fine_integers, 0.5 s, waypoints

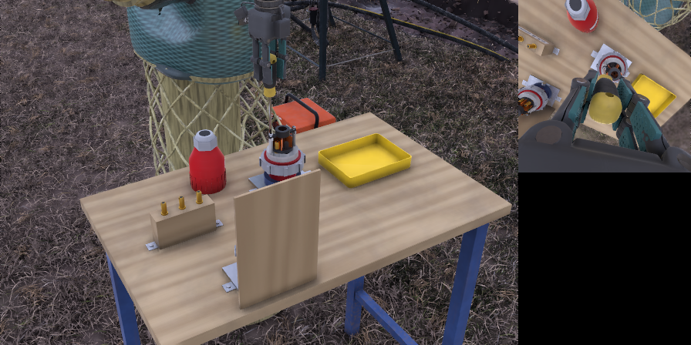R 611 -200 318, -1 0 -100, -18 98 0, 31. Base. Camera 1723 -943 913, -71 45 -54, 55 84 -2
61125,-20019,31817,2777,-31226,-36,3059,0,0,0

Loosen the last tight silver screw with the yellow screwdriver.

61171,-20051,32560,1186,-31356,-46,2154,27,0,-3
